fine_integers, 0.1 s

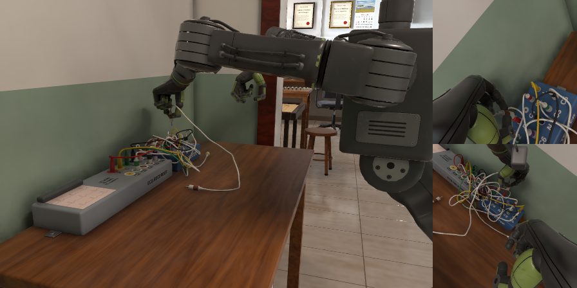R 405 -206 193, -18 14 -98, 94 30 -13, 13, tips 17 27 106, 17 67 108, 6 43 74, -10 40 66, -21 39 60. L 620 -74 151, 13 -2 -99, -91 40 -12, 2, tips 18 -33 107, 19 -54 110, 7 -45 62, -10 -43 55, -22 -41 51. Base. Camera 33 881 333, 40 -89 -23, -91 -41 1
40533,-20555,19253,-17329,-23476,-68,1263,1748,2740,10583,1743,6668,10787,647,4338,7386,-970,4011,6617,-2123,3857,5984,61961,-7410,15075,-16687,25428,-1266,198,1839,-3291,10745,1880,-5442,11021,654,-4534,6239,-1029,-4313,5535,-2226,-4149,5082,0,0,0

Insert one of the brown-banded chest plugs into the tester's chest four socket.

38074,-24207,20187,-18797,-24549,-13,1264,1744,2746,10578,1773,6678,10790,570,4384,7375,-976,4018,6560,-2102,3856,5994,64936,-8922,13054,-16011,25304,227,19,2042,-5388,9347,2462,-3244,9219,655,-4504,6133,-1065,-4253,5579,-2183,-4141,5109,-2,-12,1
